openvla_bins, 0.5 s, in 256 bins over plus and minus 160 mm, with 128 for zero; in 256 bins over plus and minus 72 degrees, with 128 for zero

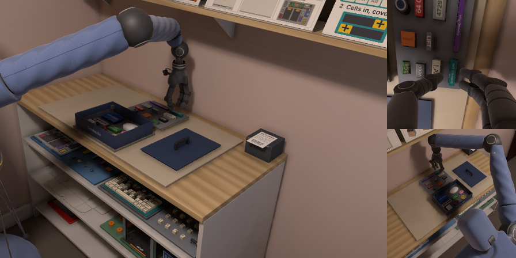R -79 -111 1714, -8 88 47, 62 -32 71, 34, tips 0 -29 177, 15 27 178, -15 28 178. Base. Camera 782, 7 -88 -47

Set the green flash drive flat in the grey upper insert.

106 139 104 142 75 116 73 128 128 128 128 128 128 128 128 128 128 128 128
